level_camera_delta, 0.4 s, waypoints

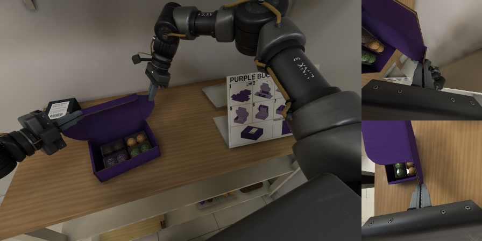R -120 397 513, -36 92 -19, -48 -1 88, 2. L -315 345 354, 49 17 85, -15 -95 27, 2. Base. Head -24 46. Camera 584, 0 72 69, 100 0 0

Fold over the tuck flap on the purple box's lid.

R500500500499500500498 L501519499541499523498 B500500500 E501500
